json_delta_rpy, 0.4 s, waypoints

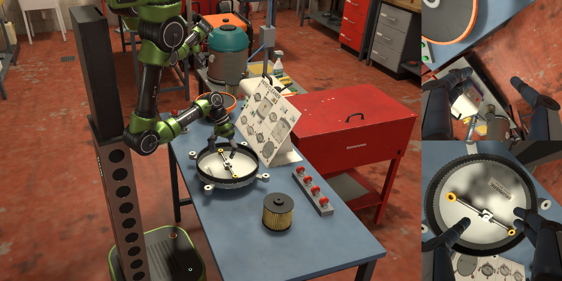R 312 -192 157, -5 9 -99, -54 83 11, 75, tips 0 -47 145, 12 45 147, -12 46 146. L 519 574 228, 7 -1 -100, -71 70 -6, 66, tips 0 42 146, 12 -41 147, -12 -41 147. Base. Camera -288 -1395 1099, 35 76 -55, 91 -42 -2

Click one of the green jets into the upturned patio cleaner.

{"right": {"position": {"x": 26.9, "y": -68.4, "z": 38.8}, "rotation": {"roll": 1.4, "pitch": -3.4, "yaw": -18.3}, "thumb": {"thumb_x": 0.0, "thumb_y": -0.4, "thumb_z": -0.4}, "index": {"index_x": 0.0, "index_y": 0.4, "index_z": 0.0}, "middle": {"middle_x": 0.0, "middle_y": -0.1, "middle_z": 0.1}}, "left": {"position": {"x": 39.5, "y": -49.4, "z": 21.9}, "rotation": {"roll": 0.7, "pitch": 3.7, "yaw": -7.9}, "grip": 0.31, "thumb": {"thumb_x": 0.0, "thumb_y": -12.7, "thumb_z": 0.1}, "index": {"index_x": 0.0, "index_y": 10.9, "index_z": 0.1}, "middle": {"middle_x": 0.0, "middle_y": 10.9, "middle_z": 0.1}}, "base": {"forward": 0.0, "left": -0.1, "turn_left": 0.0}}
